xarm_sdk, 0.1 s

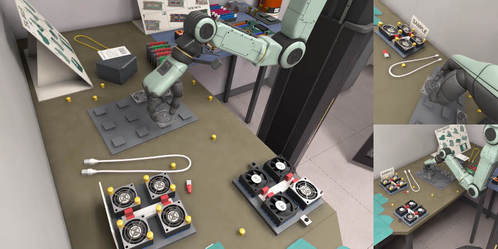R 566 -85 88, 1 1 -100, 100 -6 0, 23, tips 20 27 148, 20 84 150, 8 54 76, -13 51 67. Base. Camera 889 398 594, -48 -55 -69, -79 61 5
arm.set_servo_cartesian([565.9, -84.6, 87.6, 179.7, -0.4, 86.6])
arm.set_gripper_position(167)
arm.move_thumb(19.7, 27.4, 148.4)
arm.move_index(20.1, 83.8, 150.1)
arm.move_middle(8.1, 54.3, 76.0)
arm.move_ring(-13.3, 50.9, 67.2)
base.move(0.0, 0.0, 0.0)

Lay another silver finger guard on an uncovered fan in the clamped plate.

arm.set_servo_cartesian([540.8, -39.1, 89.7, 179.9, -0.8, 86.2])
arm.set_gripper_position(55)
arm.move_thumb(20.5, 37.9, 146.5)
arm.move_index(21.3, 73.7, 148.1)
arm.move_middle(8.1, 54.4, 76.0)
arm.move_ring(-13.3, 51.0, 67.1)
